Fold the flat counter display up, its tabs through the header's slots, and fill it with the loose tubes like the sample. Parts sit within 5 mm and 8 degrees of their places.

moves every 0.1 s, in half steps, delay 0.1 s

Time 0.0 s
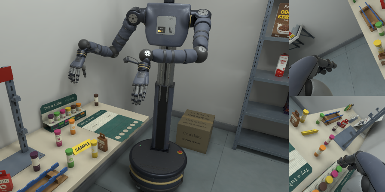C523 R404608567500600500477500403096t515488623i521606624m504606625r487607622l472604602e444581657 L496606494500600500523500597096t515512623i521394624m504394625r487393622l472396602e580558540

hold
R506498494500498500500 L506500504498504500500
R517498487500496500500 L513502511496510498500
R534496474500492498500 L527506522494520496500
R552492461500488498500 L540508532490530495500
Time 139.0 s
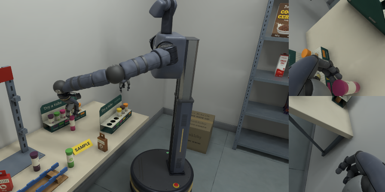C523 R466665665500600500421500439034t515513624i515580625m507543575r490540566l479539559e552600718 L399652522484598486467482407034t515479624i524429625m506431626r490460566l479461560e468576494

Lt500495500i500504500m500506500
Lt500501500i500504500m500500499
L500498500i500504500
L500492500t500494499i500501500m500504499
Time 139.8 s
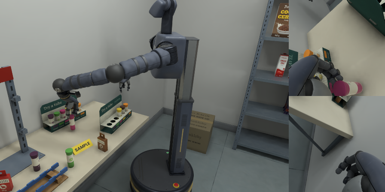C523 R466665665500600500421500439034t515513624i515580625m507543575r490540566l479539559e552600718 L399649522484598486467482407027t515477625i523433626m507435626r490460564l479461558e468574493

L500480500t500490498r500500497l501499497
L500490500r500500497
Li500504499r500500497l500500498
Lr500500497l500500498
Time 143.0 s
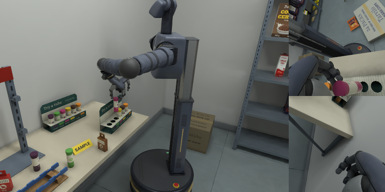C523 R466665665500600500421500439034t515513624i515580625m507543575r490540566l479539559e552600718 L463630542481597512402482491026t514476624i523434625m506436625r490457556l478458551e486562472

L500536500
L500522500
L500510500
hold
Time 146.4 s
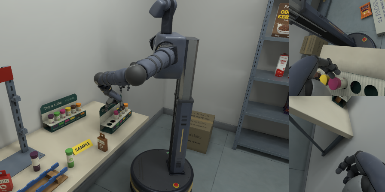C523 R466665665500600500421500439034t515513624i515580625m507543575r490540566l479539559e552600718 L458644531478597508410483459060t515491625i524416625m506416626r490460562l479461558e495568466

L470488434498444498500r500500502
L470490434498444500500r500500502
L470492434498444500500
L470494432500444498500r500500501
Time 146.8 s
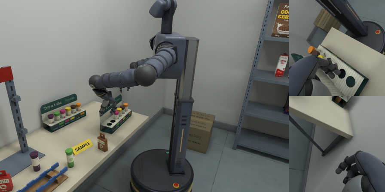C523 R466665665500600500421500439034t515513624i515580625m507543575r490540566l479539559e552600718 L451642515478598497435483426060t515491625i524416625m506415626r490460565l479461560e505566461

L470498432500444498500
L470500432500444498500
L470500432500444498500
L468500432500446498500
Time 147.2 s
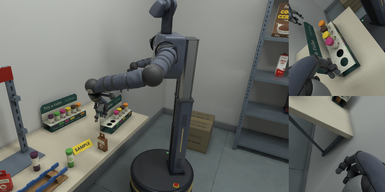C523 R466665665500600500421500439034t515513624i515580625m507543575r490540566l479539559e552600718 L445641500483598489473484405060t515491625i524416625m506415626r490460566l479461560e512565459

L468500432500446498500e510494497
L468500432500444500500e510492497
L468500430500444500500e510492497
L470500430500444498500e506496498
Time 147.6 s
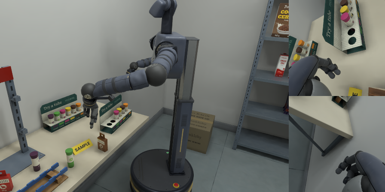C523 R466665665500600500421500439034t515513624i515580625m507543575r490540566l479539559e552600718 L438641485491598483514485402060t515491625i524416625m506415626r490460566l479461560e515564458

L468498430500444498500
L468500432502444500500
L468500432502446500500
L468500430500446500500
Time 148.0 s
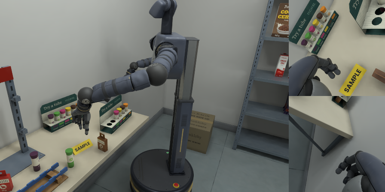C523 R466665665500600500421500439034t515513624i515580625m507543575r490540566l479539559e552601718 L431641469500599483554486417060t515491625i524416625m506415626r490460566l479461560e515564458

L468500430500444500500
L470502432500446500500
L472504436502450500500
L477508447500458500500
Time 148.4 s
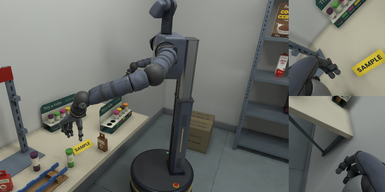C523 R466665665500600500421500439034t515513624i515580625m507543575r490540566l479539559e552601718 L424641454507599485583486446060t515491625i524416625m506415626r490460566l479461560e512564459

L484514461500468500500
L489514477500482502500
L495512490500492502500
L498508498
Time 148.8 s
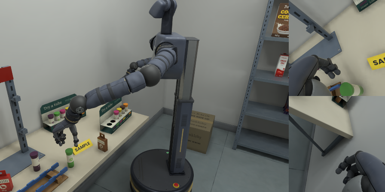C523 R466665665500600500421500439034t515513624i515580625m507543575r490540566l479539559e552601718 L420644445511599489594486468060t515491625i524416625m506415626r490460566l479461560e508566460

hold
hold
hold
L502506500498502500500t500496500i500505500m500505500
L502514498
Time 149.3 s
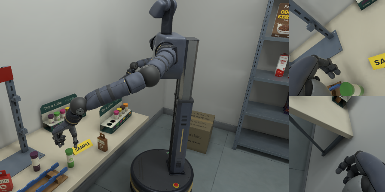C523 R466665665500600500421500439034t515513624i515580625m507543575r490540566l479539559e552601718 L420645444510599489594487470060t515491625i524416625m506415626r490460566l479461560e508566460

L502524498500502498500i500505500m500505500
L502530498500502498500t500496500i500505500m500506500
L500528500i500505500m500506500
L500518502t500496500i500505500m500506500
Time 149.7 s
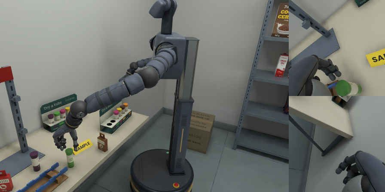C523 R466665665500600500421500439034t515513624i515580625m507543575r490540566l479539559e552601718 L421650444511599488594486468050t515487625i524422626m506422626r490460566l479461560e507568461

L500510502t500496500i500505500m500506500
Lt500496500i500505500m500506500
Lt500495500i500505500m500506500
Lt500495500i500506500m500506500
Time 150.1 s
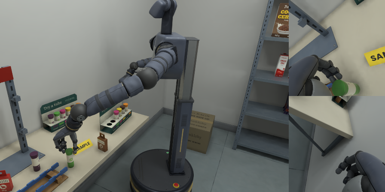C523 R466665665500600500421500439034t515513624i515580625m507543575r490540566l479539559e552601718 L420652444511599488594486468038t515482625i524429626m506430626r490460566l479461560e506569462

Lt499494500i500506500m500506500
Lt499494500i500506500m500506500
Lt500499499i500503500m500501499
L502498500t501493498i499502499m500503498
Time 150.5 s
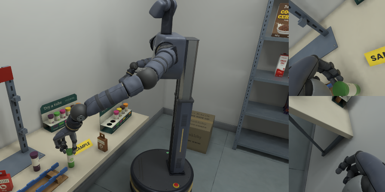C523 R466665665500600500421500439034t515513624i515580625m507543575r490540566l479539559e552601718 L420652444511599488594486468028t515478625i524435626m506435626r490460566l479461560e506569462

L502492500t501488497i499503498m500505497r500499498l500499498
L500484500t501485497i499505498m500507497r500500497l501500497
L500474500r500500497l501499497
L500470500r500500497l501499497
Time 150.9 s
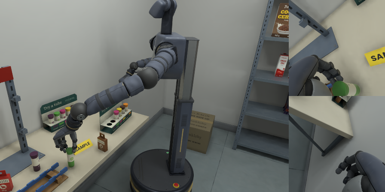C523 R466665665500600500421500439034t515513624i515580625m507543575r490540566l479539559e552601718 L421651444511599488594486468027t515477624i524435625m507436625r490459564l479461558e506568461

L500474500i499506499r500500497
L500480502r500500497l500500498
L500490500r500500497l500500498
L500496500
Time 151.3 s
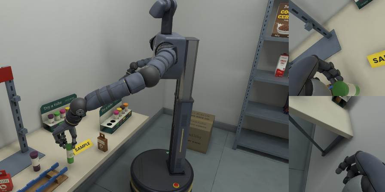C523 R466665665500600500421500439034t515513624i515580625m507543575r490540566l479539559e552601718 L421645444511599488594486468027t515477624i524435626m507436625r490460560l479460555e508566460

Lr500499497l500499498
hold
L500498500
L500492500r499499499l500499499
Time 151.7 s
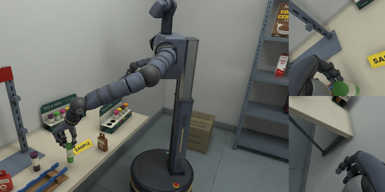C523 R466665665500600500421500439034t515513624i515580625m507543575r490540566l479539559e552601718 L421645444511599488594486468027t515477624i524435626m507436625r490459557l479459552e508566460

L500484502500504500500
L505472512500512500500
L511464525500522500500r500499499
L516460537500536500500
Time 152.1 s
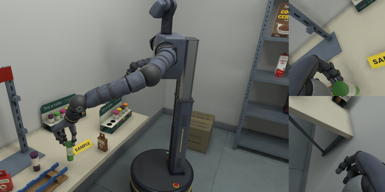C523 R466665665500600500421500439034t515513624i515580625m507543575r490540566l479539559e552601718 L421641445510599487592486464027t515477624i524435626m507436625r490458556l478458551e509565460

L523460547500548500500
L525458556500554500500
L527460560502558500500
L527460562502558498500
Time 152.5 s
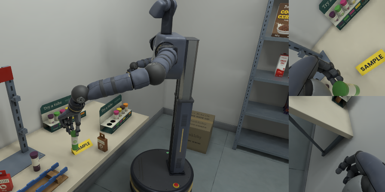C523 R466665665500600500421500439034t515513624i515580625m507543575r490540566l479539559e552601718 L425632455505599484575486436027t515477624i524435626m507436625r490457556l478458551e514563458

L527462560500558498500e502486498
L527468562500560498500
L528474564502560498500
L530484566502558498500
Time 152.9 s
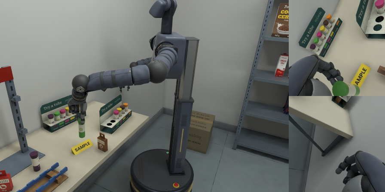C523 R466665665500600500421500439034t515513624i515580625m507543575r490540566l479539559e552600718 L431624468498599483540485409027t515477624i524435626m507436625r490457556l478458551e515560458

L530492568500558498500
L530496570500560498500
L530498570500558498500
L530500568500558498500
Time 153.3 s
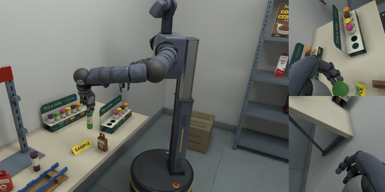C523 R466665665500600500421500439034t515513624i515580625m507543575r490540566l479539559e552600718 L438622483492599486495485401027t515477624i524435626m507436625r490457556l478458551e513560458

L530500568500558498500
L530500568500558498500
L532500568500558498500e471494508
L532500568500558500500e467492512
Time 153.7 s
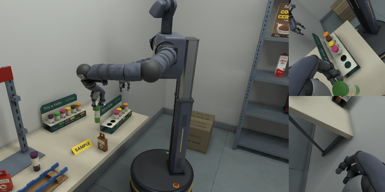C523 R466665665500600500421500439034t515513624i515580625m507543575r490540566l479539559e552600718 L444622498487599490453485413027t515477624i524435626m507436625r490457556l478458551e508561460

L530500570502558500500
L530500570500558498500
L530500568500558498500
L528500568500558500500
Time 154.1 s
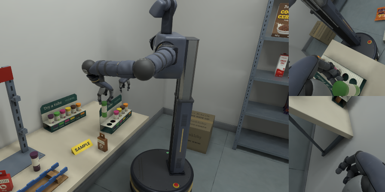C523 R466665665500600500421500439034t515513624i515580625m507543575r490540566l479539559e552600718 L451622514484599496419485443027t515477624i524435626m507436625r490457556l478458551e501560463

L528502566500556500500
L525510556500548498500
L520520543500538498500
L512536527500524500500
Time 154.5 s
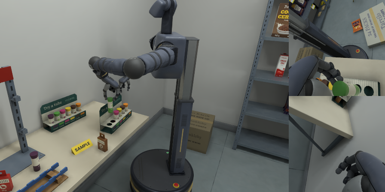C523 R466665665500600500421500439034t515513624i515580625m507543575r490540566l479539559e552600718 L457623528484599503403485480027t515477624i524435626m507436625r490457556l478458551e491561469

L507548514500512500500e481512515
L502550506500506500500
L500548500
L500536500
